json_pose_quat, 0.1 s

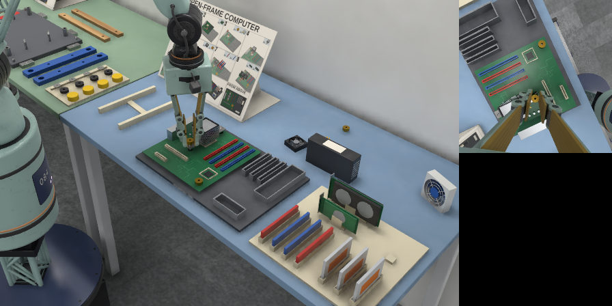R 582 5 854, 0 -1 -100, -98 -20 0, 19. Base. Camera 700 -1223 1744, 0 79 -61, 100 1 1
{"arm": {"position": [0.582, 0.005, 0.854], "rotation": [0.003, 0.776, -0.631, 0.002], "gripper": 0.019}, "base": [0.000, 0.000, 0.000]}

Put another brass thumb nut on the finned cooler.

{"arm": {"position": [0.582, 0.005, 0.852], "gripper": 0.000}}
